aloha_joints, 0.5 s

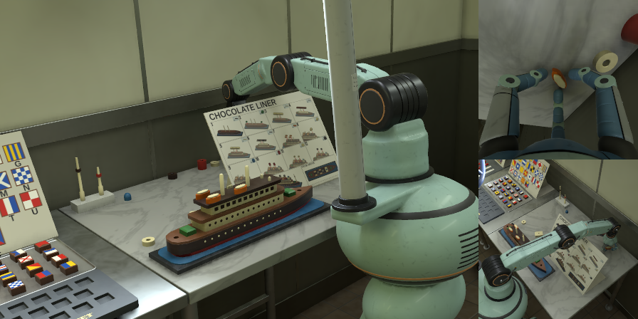R joints 9 74 33 1 63 -5, 708 -117 837, 9 -1 -100, 99 -7 9, 39, tips 0 -28 147, 23 14 146, -24 14 146. Torso joints 304. Base. Camera -776 1048 1430, 75 -59 -30, -63 -77 -6
[0.160, 1.288, 0.568, 0.020, 1.093, -0.095, 0.27, 0.000, -0.028, 0.147, 0.023, 0.014, 0.146, -0.024, 0.014, 0.146, 0.304, 0.000, 0.000, 0.000]

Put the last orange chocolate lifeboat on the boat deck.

[0.160, 1.295, 0.560, 0.020, 1.094, -0.095, 0.20, 0.000, -0.021, 0.146, 0.018, 0.011, 0.146, -0.019, 0.011, 0.146, 0.303, 0.000, 0.000, 0.000]
